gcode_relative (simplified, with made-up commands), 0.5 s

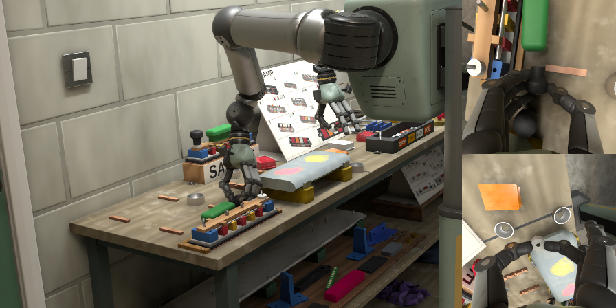R 444 -354 122, -15 5 -99, -95 27 15, 16, tips 0 -19 129, 23 80 144, 0 15 130, -23 77 145. L 484 100 25, -20 39 -90, 98 8 -19, 31, tips 0 21 143, 23 -19 145, 0 -28 147, -23 -17 144. Base. Camera -564 1457 585, 60 -76 -25, -80 -60 -6

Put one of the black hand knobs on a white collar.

T1 G91 G1 X0.0 Y0.0 Z0.0 A0.0 B0.0 C0.0 S1.4
T2 G91 G1 X-0.3 Y-0.2 Z32.4 A0.0 B0.0 C0.0 S17.7
T2 M100 (thumb) 0.0 7.0 2.6
T2 M100 (index) 0.0 -4.8 0.9
T2 M100 (middle) 0.0 -7.4 3.0
T2 M100 (ring) 0.0 -4.3 1.5
